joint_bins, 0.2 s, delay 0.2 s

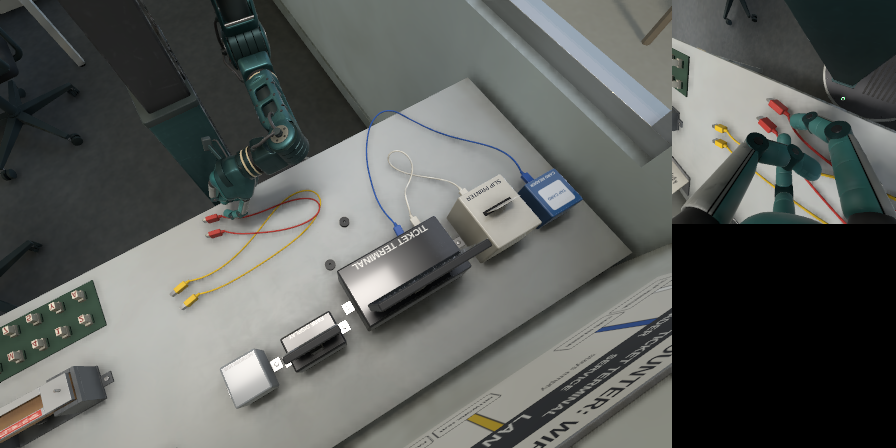R joints 98 -4 99 -72 -96 -93, -134 -230 56, -52 12 -85, 83 -18 -53, 26, tips 0 29 106, 15 9 153, -16 9 152. Torso joints 735. Base. Camera -51 -677 798, 15 34 -93, 87 -49 -5

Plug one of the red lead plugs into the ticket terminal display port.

134 129 119 128 136 134 46 128 128 128 128 128 128 128 128 128 128 128 128 128
